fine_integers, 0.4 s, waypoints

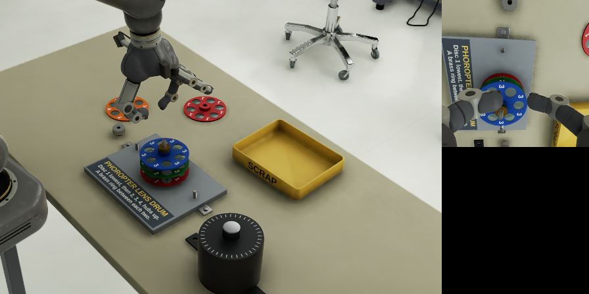R 430 -98 133, 7 -1 -100, 99 -11 7, 29, tips 0 -27 158, 30 125 157, 0 24 161, -30 124 158. Camera -417 -1040 1043, 59 52 -62, 68 -73 3
43037,-9808,13296,23020,20580,742,2855,0,-2738,15829,3034,12476,15655,0,2448,16057,-3034,12412,15758

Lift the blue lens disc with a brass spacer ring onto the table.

40539,-15395,12447,23124,20675,536,2861,0,-2750,15835,3034,12404,15736,0,2493,16089,-3034,12468,15728
